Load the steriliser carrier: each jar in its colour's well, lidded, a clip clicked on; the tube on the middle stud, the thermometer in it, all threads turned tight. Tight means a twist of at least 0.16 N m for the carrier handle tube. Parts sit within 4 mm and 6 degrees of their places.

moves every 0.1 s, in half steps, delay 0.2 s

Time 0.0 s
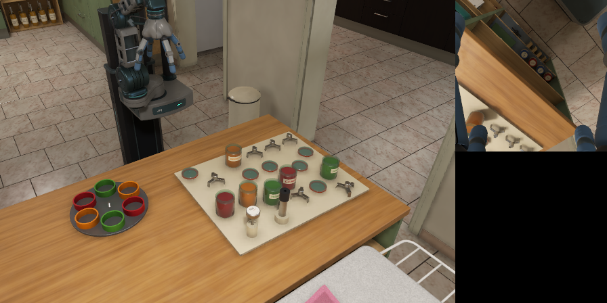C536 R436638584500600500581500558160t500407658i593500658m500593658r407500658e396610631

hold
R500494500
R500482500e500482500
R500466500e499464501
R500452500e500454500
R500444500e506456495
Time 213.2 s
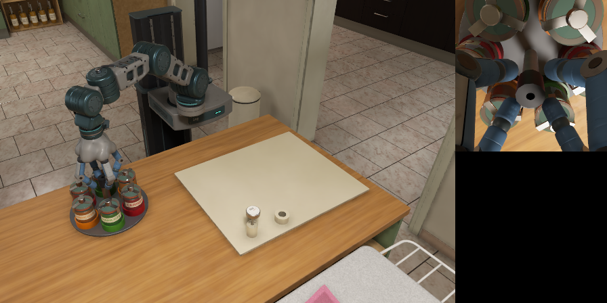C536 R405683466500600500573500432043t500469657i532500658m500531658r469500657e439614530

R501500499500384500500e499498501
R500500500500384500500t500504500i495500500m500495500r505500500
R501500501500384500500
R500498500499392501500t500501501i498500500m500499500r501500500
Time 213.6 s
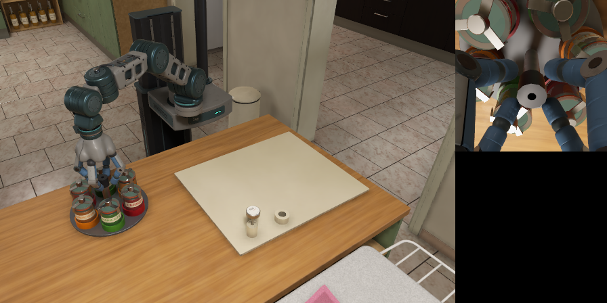C536 R405683466500600500600500508043t500469657i532500658m500531658r469500657e437613530

R499498501499430501500t500503499i493500498m500493498r506500498
Rt500501500i498500500m500499500r501500500
R501500499500496500500t500505498i491500497m500491497r508500497
Rt500503501i497500501m500497501r502500501
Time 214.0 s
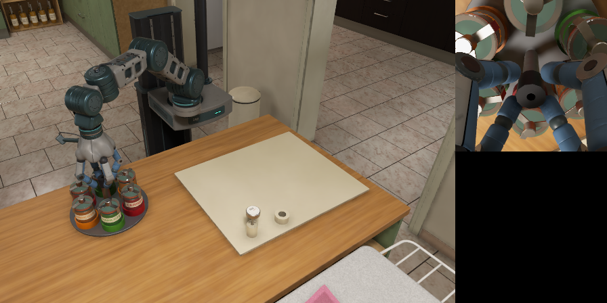C536 R405683466500600500576500565033t500473657i526500657m500525657r474500657e437611531

R500500500t500503501i496500501m500497501r503500501
Rt500503501i502500501m500503501r497500502
Rt500501500i498500499m500499499r501500500
Rt500505497i489500495m500489495r509500496
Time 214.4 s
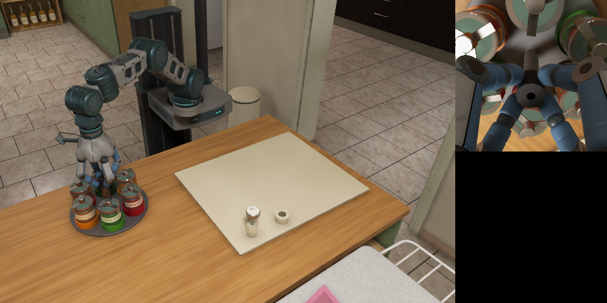C536 R406682466500600500576500565028t500477658i523500658m500523658r476500658e437611531

Rt500510495i481500491m500481492r517500492
R500500500500508500500i483500492m500483493r515500493
R500498500500544500500m500485493
R500498500500584500500
R500498500500606500500i483500492m500484492r515500493
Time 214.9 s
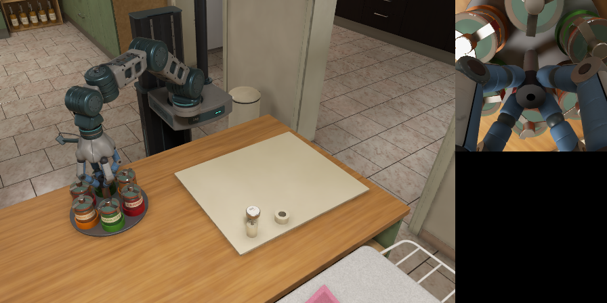C536 R405683466500600500577500563024t500478657i521500657m500521657r478500657e437611531

R500498500500610500500t500511495i481500490m500482491r517500491
R500498500500612500500t500512494i479500489m500479489r519500490e507512496
R500498500500612500500t500513493i478500488r520500489
R500498500500610500500
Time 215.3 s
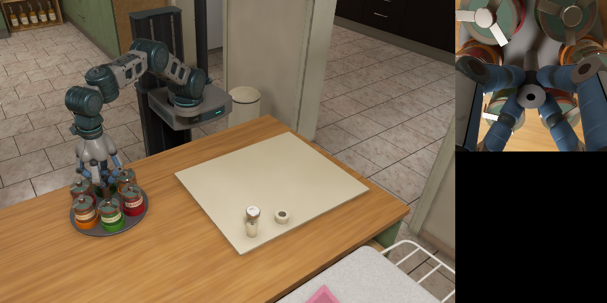C536 R406683466500600500600500501024t500478657i521500657m500521657r478500657e438612530

R500498500500610500500t500512494
R500498500500610500500
R500498500500612500500
R500498500500612500500
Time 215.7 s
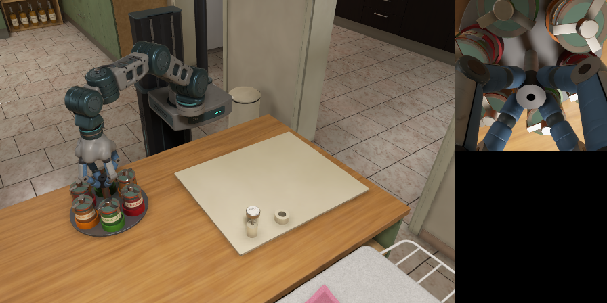C536 R405683466500600500570500429023t500479656i521500657m500521657r479500656e439614530

R500498500500610500500
R500498500500610500500e506514497
R500498500500610500500
R500498500500612500500m501478488
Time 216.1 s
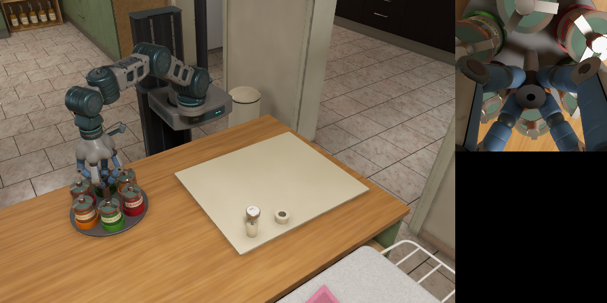C536 R406683466500600500498500400023t500479656i521500657m500521657r479500656e439615530

R500498500500612500500
R500498500500610500500
R500498500500610500500
R500498500500610500500
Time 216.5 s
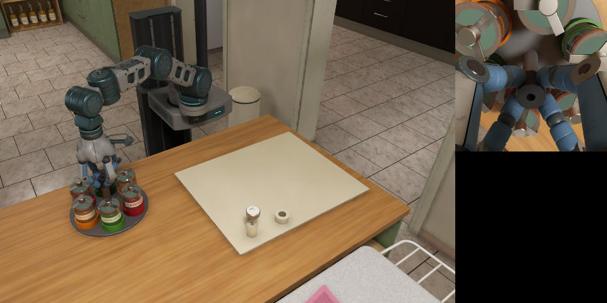C536 R405683466500600500427500432023t500479656i521500657m500521657r479500656e440618529

R500496500500610500500
R500496500500610500500
R500498500500612500500
R500496500499612501500
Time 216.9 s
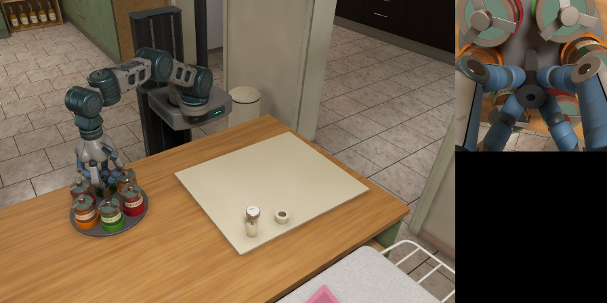C536 R405683466500600501400500504023t500479656i521500657m500521657r479500657e440619529

R500496500499610501500e503502500
R500496500499610499500
R500496500499610499500
R500496500500610500500
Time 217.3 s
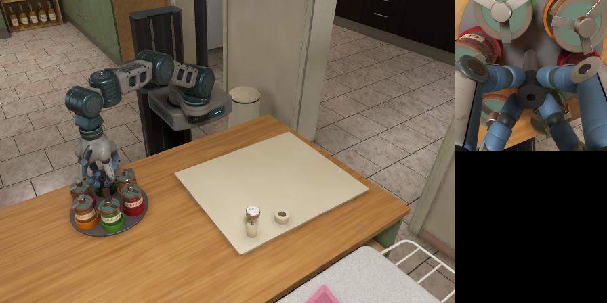C536 R405683466500600500433499574023t500479656i521500657m500521657r479500657e441621528

R500496500500604500500
R500496500500568500500
hold
hold
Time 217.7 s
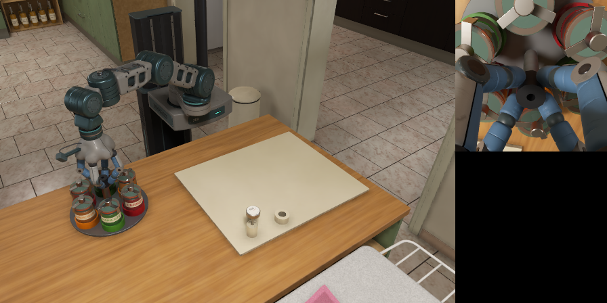C536 R405683466500600500505499600023t500479656i521500657m500521657r479500657e440621528

hold
R500496500499498501500t500506498i489500495m501488495r510500496
R500496500499494501500t500501500i499500500m500499500r501500500
R501498499500482500500t500498500i502500500m500502500r498500500
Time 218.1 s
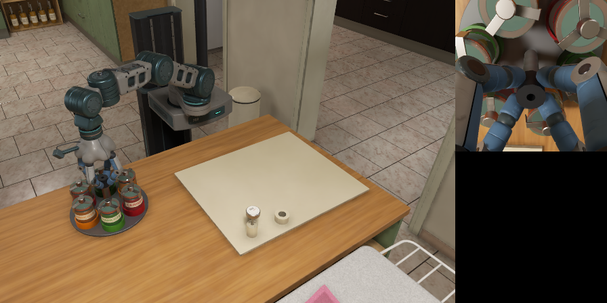C536 R405683466500600501516499599023t500479656i521500657m500521657r479500657e441622528

R501500499500462500500t500496499i504500499m500504499r496500499e497488500
R500500500500430500500t500492499i508500499m500508499r493500499
R500502503500402500500t500493500i509500499m500508499r493500500
R501502501500388500500t500495501i506500500m500506500
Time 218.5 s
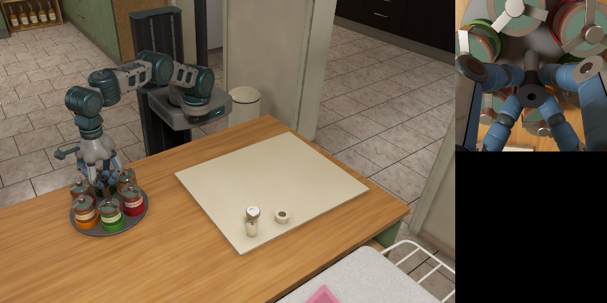C536 R405683466500600500507500600028t500477657i524500658m500524658r476500657e441620529

R500500500500386500500m500502501r497500501
R500500500500384500500t500499501i500500501
R499500501500384500500
R500500500500384500500
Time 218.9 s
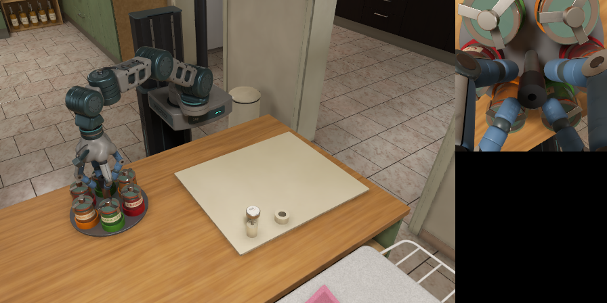C536 R406683466500600500434500575044t500469657i532500657m500532657r469500657e440618529

R500500500500384500500
R500500500500384500500
R500498500500384500500
R500498500501384501500
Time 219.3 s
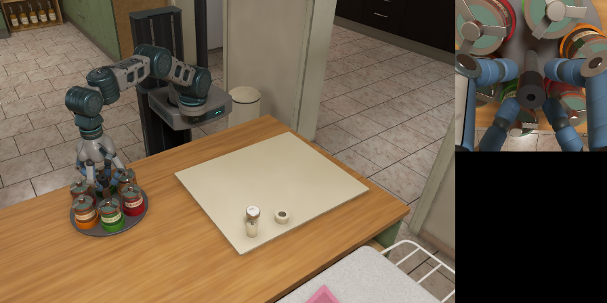C536 R406683466500600500400500501044t500468657i532500658m500531658r469500657e439616530

R500500500501386501500
R501500501500386500500e499500499
R499500501500384500500
R500500500500384500500
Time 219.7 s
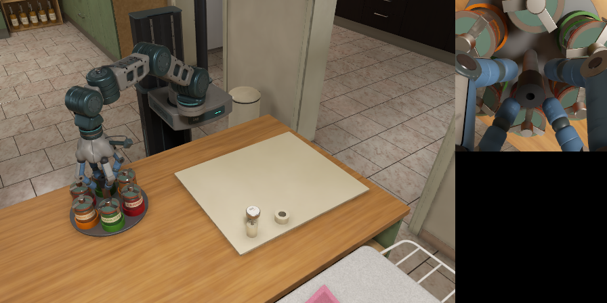C536 R406683466500600500432500426044t500468657i532500658m500531658r469500657e439615530

R501500499501384501500
R500500500500386500500
R501500501500384500500
R499500501500384500500
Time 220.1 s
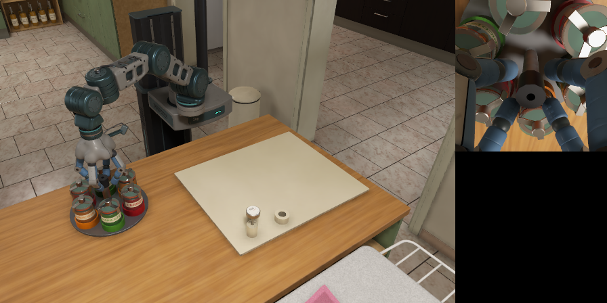C536 R405683466500600500499500400044t500468657i532500658m500531658r469500657e438614530

R500498500500384500500
R500498500500386500500
R500500500500384500500
R500500500499384501500
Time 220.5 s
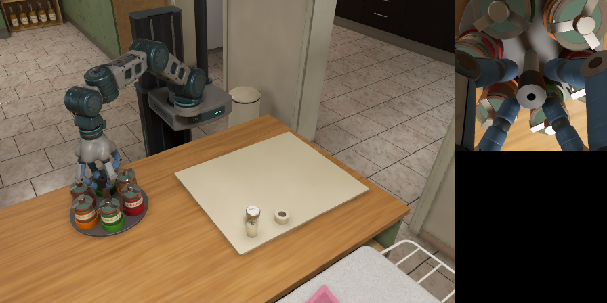C536 R405683466500600500573500432044t500468657i532500658m500531658r469500657e437612530

R501500499499384501500t500505500i495500500m500495500r505500500
R501500501500386500500
R500500500501392501500t500501499i498500499m500498499r501500499
R500500500500430500500t500504498i492500497m500491497r508500497
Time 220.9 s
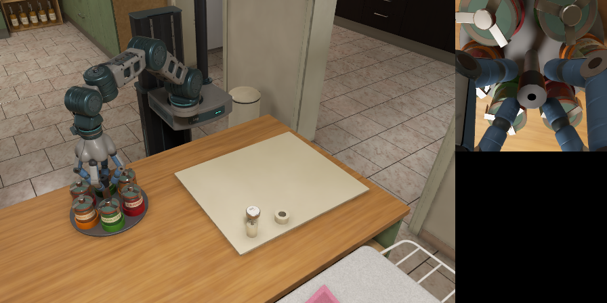C536 R405683466500600500598500519042t500470657i531500658m500531658r469500657e436610531

Rt500499500i499500500m500499500r501500500
R500498500500496500500t500505499i492500498m500492498r507500498
Rt500501501i498500501m500498501r501500501
R500500500t500502501i497500501m500497501r502500501
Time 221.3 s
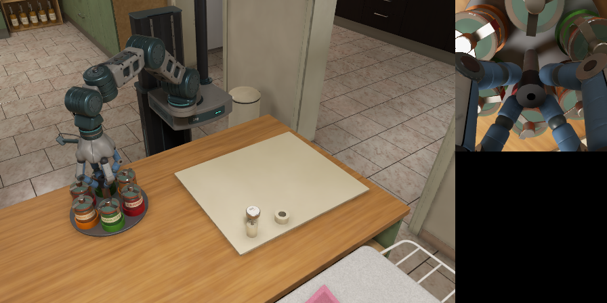C536 R406683466500600500576500565032t500474656i525500656m500524656r475500656e435610531

Rt500502501i503500501m500503501r496500501
Rt500504501r497500501
Rt500504500
Rt500502499i493500498m500493498r506500499
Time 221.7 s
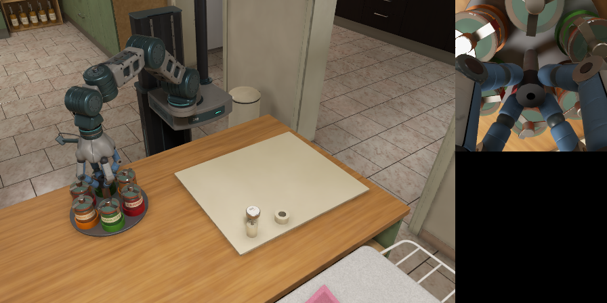C536 R406683466500600500576500565028t500476657i523500658m500523658r476500657e435610531

Rt500507496i484500494m500483494r515500494
Rt500512493i477500489m500477489r522500489
R500500500500508500500t500513493m500478489
R500498500499544501500
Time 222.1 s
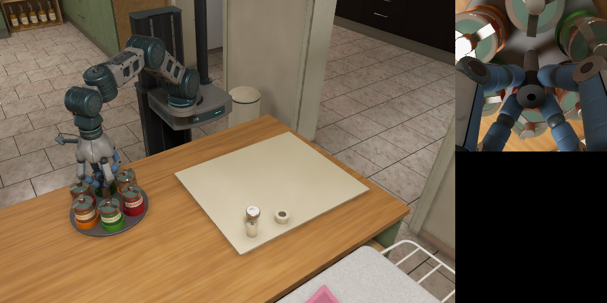C536 R405683466500600500576500565025t500478657i522500657m500522657r478500657e435610531

R500498500499584501500
R500498500500606500500
R500498500500610500500
R500498500500612500500e511512498
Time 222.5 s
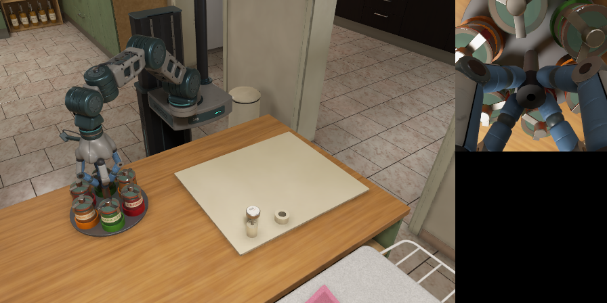C536 R405683466500600500588500548023t500479656i521500657m500521657r479500656e436610531

R500498500500612500500
R500498500500610500500
R500498500500610500500
R500498500500612500500
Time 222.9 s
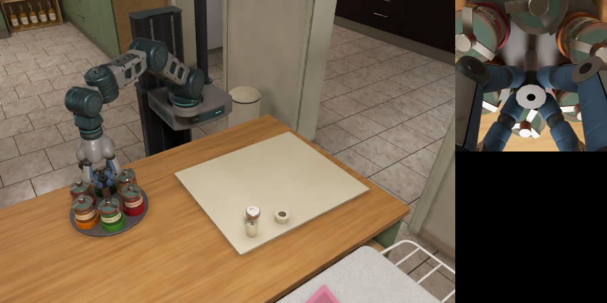C536 R405683466500600500596500471023t500479656i521500656m500521657r479500656e437612530

R500498500500612500500
R500498500500610500500
R500498500500610500500t500512494i480499489m500479488r518499490
R500498500500610500500i480499489r518499490
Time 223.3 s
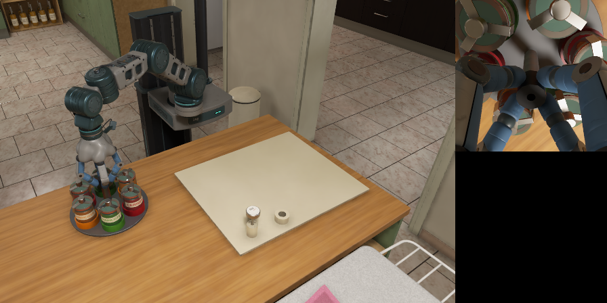C536 R405683466500600500537500407023t500479656i521500657m500521657r479500656e438613530

R500498500500610500500i480499489r518499490e506514495
R500498500500612500500i480499490r518499491
R500498500500612500500i480498490m500479489r518498491
R500498500500610500500i480498490r518498491
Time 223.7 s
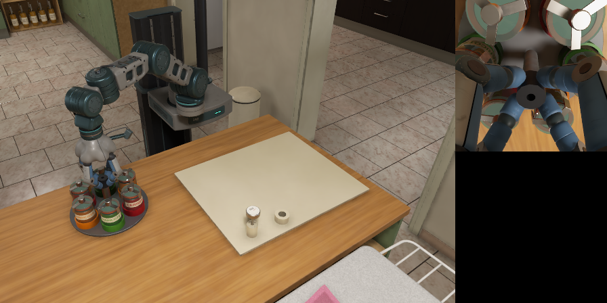C536 R405683466500600500460500408023t500479656i521500656m500521657r479500656e439615530

R500496500500610500500i480498490r518498491
R500496500500610500500i480498489r518498490
R500498500500610500500i480498489r519498490
R500496500500612500500i480498489r519498490
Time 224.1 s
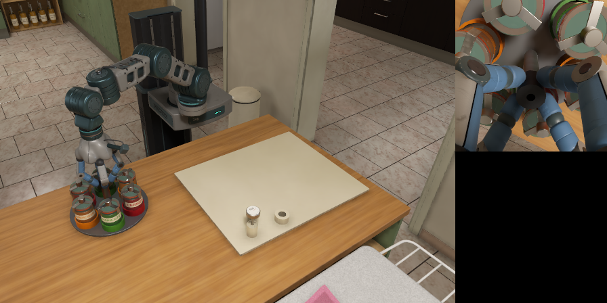C536 R405683466500600500406500465023t500479656i521500656m500521657r478500656e439616529

R500496500500612500500i480498489r518498490
R500496500500610500500i480498489r519498490
R500496500499610501500i480498489r519498490e508512500
R500496500499610501500i480497489r519497490
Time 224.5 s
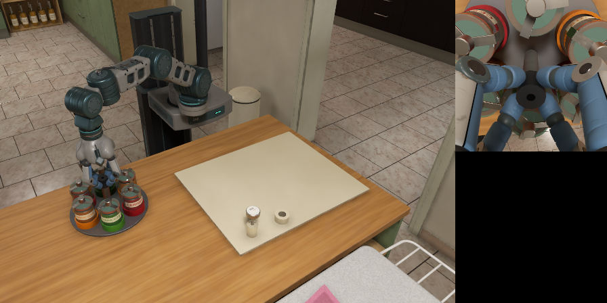C536 R405683466500600501406500534023t500479656i521500656m500521657r478500656e440617529

R500496500500610500500i480497489r519497490
R500496500499612499500i480497489m500478488r518497490
R500496500500604500500i480497489r519497490
R500496500499566501500i480497489r519497490
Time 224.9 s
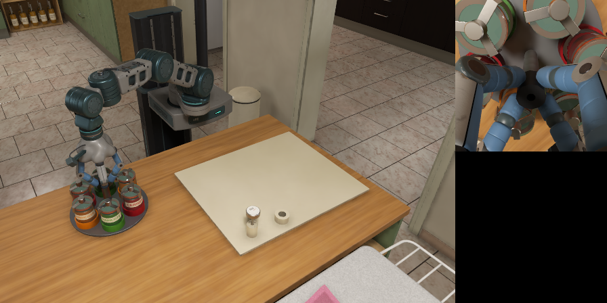C536 R405683466500600500458500591023t500479656i521500656m500521657r479500656e441620529

R500496500500526500500i480497489r518497490
Rt500511495i480497490r519497491
Ri480497489r518497490
Ri480497489r518497490
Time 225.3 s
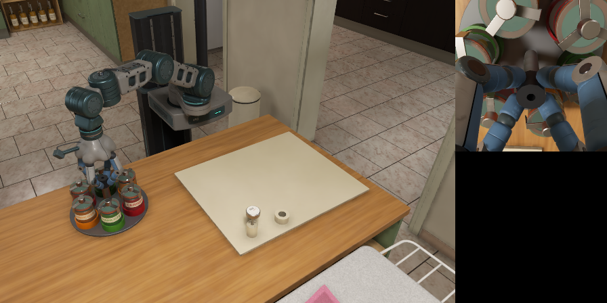C536 R405683466500600500517500599023t500479656i521500656m500521657r479500656e441621529

Rt500506498i490498496m500489495r510498496
R500496500499496501500t500501500i499500500m500501500r500500501
R500496500499488501500t500498500i502500500m500502500r498500500
R500500500500474500500t500496500i504500500m500504500r496500500
R500502500501448499500t500492500i508500500m500507500r493500500
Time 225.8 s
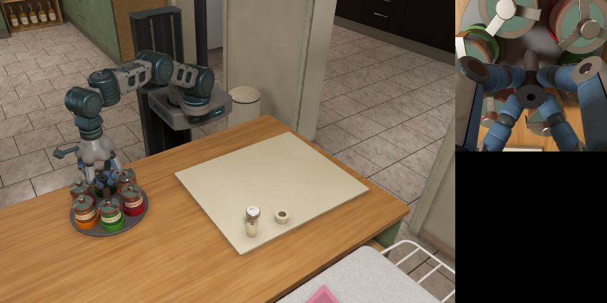C536 R405683466500600500516500599025t500478657i522500657m500522657r478500657e441621529

R500502500500416500500t500493500i508500500m500508500r493500500
R501500501500394500500m500505500
R503500503500384500500t500498500
R500500500500384500500
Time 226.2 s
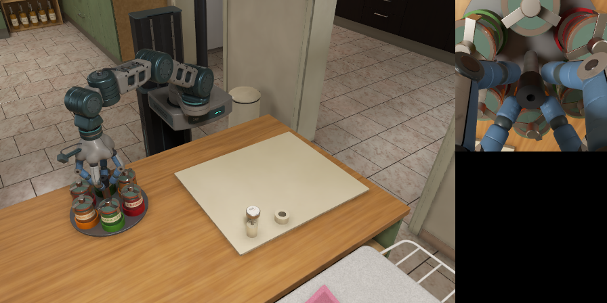C536 R405683466500600500479500598039t500471657i529500657m500529657r471500657e440620529

R500500500500384500500
R500500500500384500500
R500500500500384500500
R500500500500384500500
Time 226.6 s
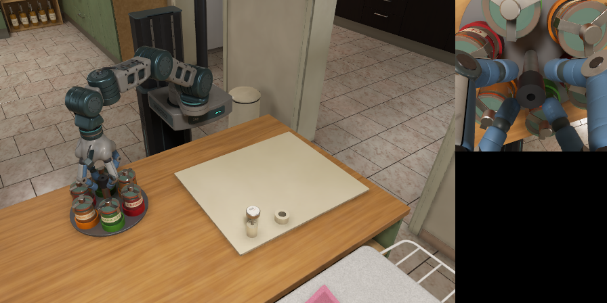C536 R405683466500600500414500551043t500469657i532500657m500531657r469500657e440618529

R500500500500384500500
R500500500501386501500
R500498500501386501500
R500500500500384500500
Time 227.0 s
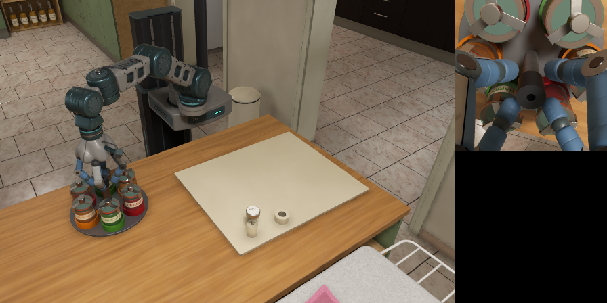C536 R406683466500600500405500470043t500469657i532500657m500531657r469500657e439616530

R500500500500384500500
R500500500500384500500e499498501
R500498500500384500500
R501500501500384500500
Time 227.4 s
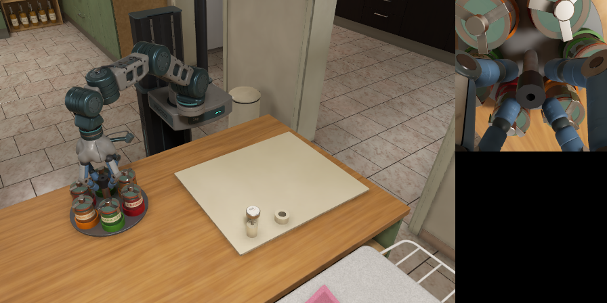C536 R405683466500600500449500414043t500469657i532500657m500531657r469500657e439614530

R500500500500386500500
R500500500501386501500
R500500500501384501500
R501500501500384500500
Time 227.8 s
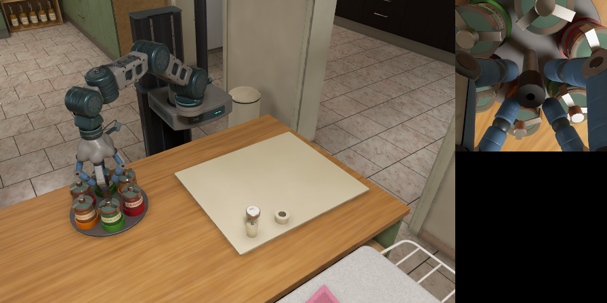C536 R406683466500600500530500404043t500469657i532500657m500531657r469500657e438613530

R500498500500384500500
R500500500500384500500
R500500500499384501500
R499500501500386500500t500504500i496500500m500495500r503500500e500496503
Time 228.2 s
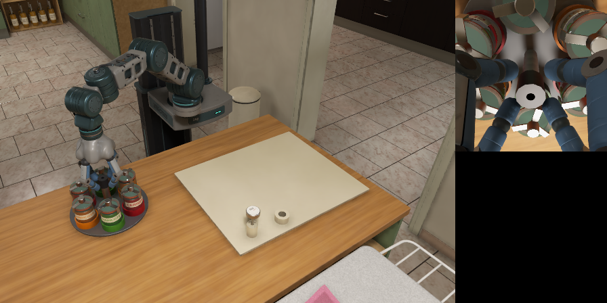C536 R405683466500600500594500467043t500469657i532500657m500531657r469500657e437612530

R500498500500384500500
R501500499500410500500i496500500m500496500r503500500
R500500500500454500500m500497499
Rt500505498i491500497m500490496r509500497
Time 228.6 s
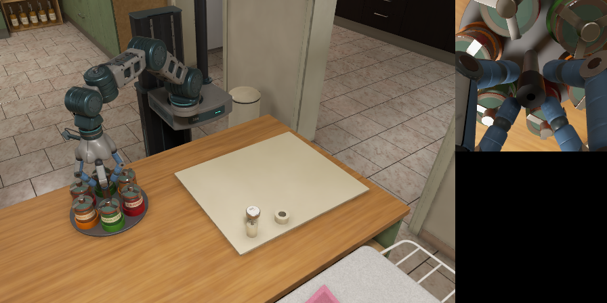C536 R406683466500600500588500548037t500472657i529500657m500528657r471500657e436610531

Rt500501500i497500499m500496499r503500499
Rt500505498i492500497m500492497r507500497
Rt500508497i486500494m500486494r512500495
Rt500512495i481500491m500481491r517500492
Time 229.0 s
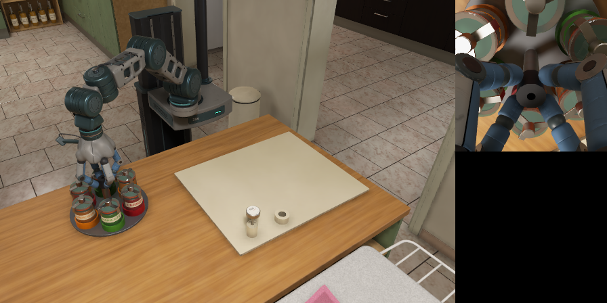C536 R406683466500600500576500565029t500475656i524500656m500523656r476500656e435610531

Rt500506498i489500495m500488495r510500496
R500498500499524501500t500505498r509500496
R500498500499566501500
R499498499500598500500
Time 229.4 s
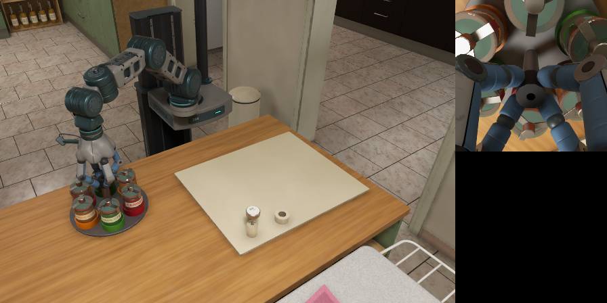C536 R406683466500600500577500563025t500477656i522500655m500521656r478500655e436610531

R499498499500608500500t500507497i487500494m500486493r511500495
R500498500500610500500t500508496i485500493m500484492r513500494
R500498500500612500500t500510495i483500491m500482490r516500492
R500498500500612500500
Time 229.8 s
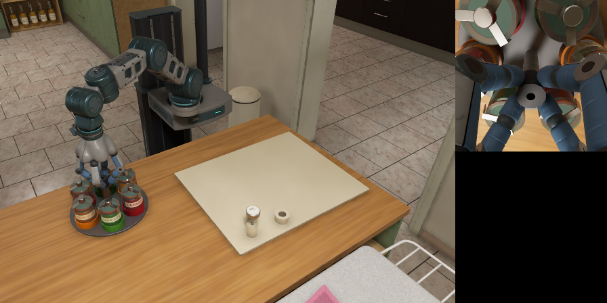C536 R406683466500600500599500511025t500477656i522500656m500521656r478500655e437611531

R500498500500610500500
R499498501500610500500m500483491e506512497
R499498501500610500500
R500498500500612500500
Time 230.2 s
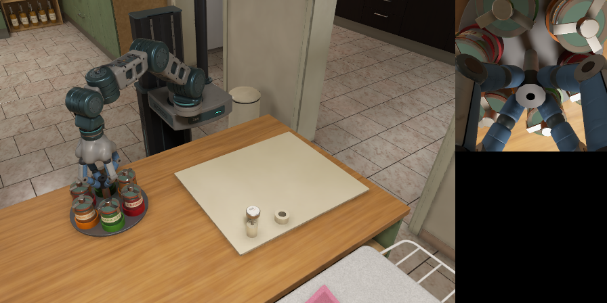C536 R406683466500600500577500436024t500477655i522500655m500521655r478500655e438612530

R500498500499612499500
R501498501499610499500
R501498501500610500500
R501498501500610500500
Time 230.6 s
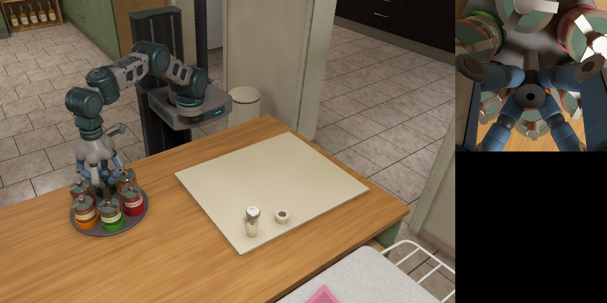C536 R405683466500600500498500400024t500477655i522500655m500521655r478500655e439614530

R501498501500610500500
R501498501500610500500e506512497
R500498500500612500500
R501498501499612499500
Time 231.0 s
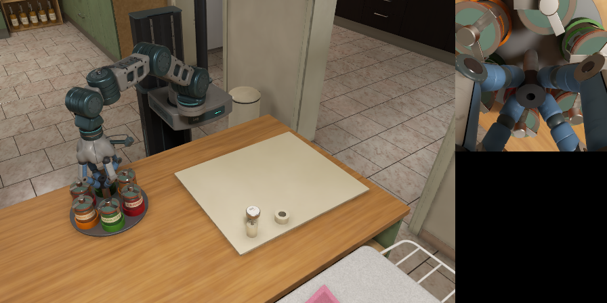C536 R405683466500600500427500431024t500477655i522500655m500521656r478500655e439615530

R500498500499610499500
R501496499500610500500
R501498499500610500500
R501498499500610500500
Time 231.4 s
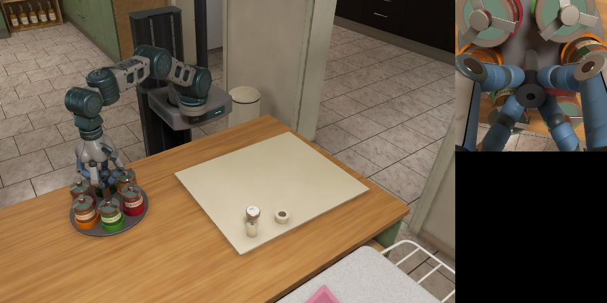C536 R405683466500600500400500504024t500477655i522500655m500521655r478500655e440617529

R501496499499610501500e506508497
R501496499499612501500
R501496499499612501500
R501496499500610500500
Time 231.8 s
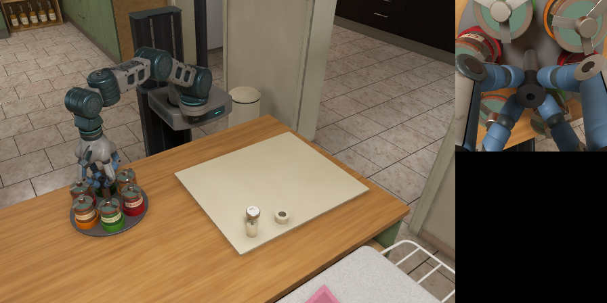C536 R405683466500600501426500567024t500478655i522500655m500521656r478500655e440618529

R501496499500610500500
R501496499499586501500
R500496500499544501500
hold
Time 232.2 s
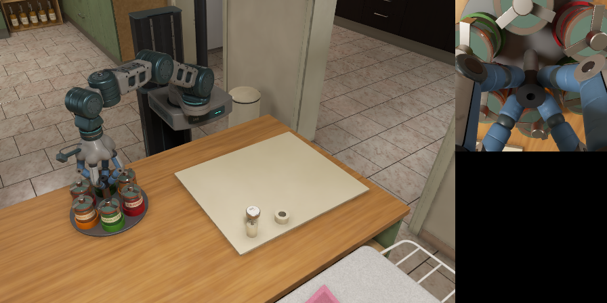C536 R406684466500600501505499600024t500478655i522500655m500521656r478500655e441621528

hold
Rt500504499i490500496m500489495r509500496
Rt500503499i493500497m500491496r507500497
Rt500501500i497500499m500497499r502500499
R500496497500494500500t500500499i501500500m500501500r499500500
R499498499500480500500t500497500i503500500m500503500r497500500
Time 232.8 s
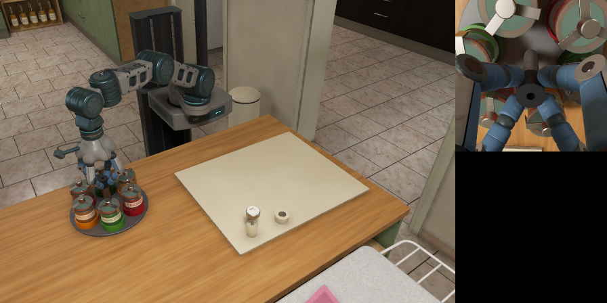C536 R406683466500600500516500599025t500477656i522500656m500521656r478500655e441621529

R500502500500464500500i503500499m500503499
R500502500500432500500m500501499r498500500
R500502500500402500500i502500500m500502500
R499500501500388500500t500497501i503500501m500504501r497500501
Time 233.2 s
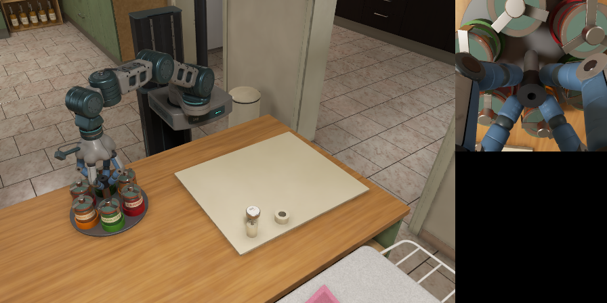C536 R406683466500600500502500600031t500475656i525500656m500525656r475500655e441620529

R501500501500386500500t500496501i504500501m500505501r495500501e500496503
R501500501500384500500t500496501i504500501r495500501
R500500500500384500500i503500501m500503501r496500501
R497500500500384500500t500498501i502500501r498500501
